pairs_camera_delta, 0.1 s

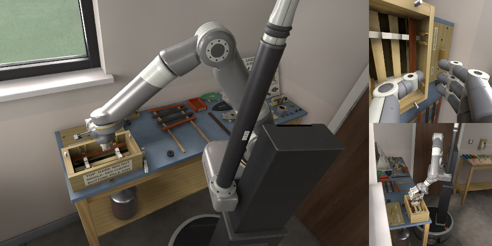R -356 50 982, -41 22 89, -34 -94 7, 27, tips 0 -27 176, 30 24 178, 0 24 178, -30 24 178. Base. Camera 866, 11 -77 -63

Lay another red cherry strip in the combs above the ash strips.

position x=+41 y=-16 z=+13 rotation rx=-3.4 ry=+1.1 rz=-1.9 grip=+1 thumb thumb_x=+0 thumb_y=+0 thumb_z=+0 index index_x=+0 index_y=+0 index_z=+0 middle middle_x=+0 middle_y=+0 middle_z=+0 ring ring_x=+0 ring_y=+0 ring_z=+0 | base forward=+0 left=+0 turn_left=+0.0
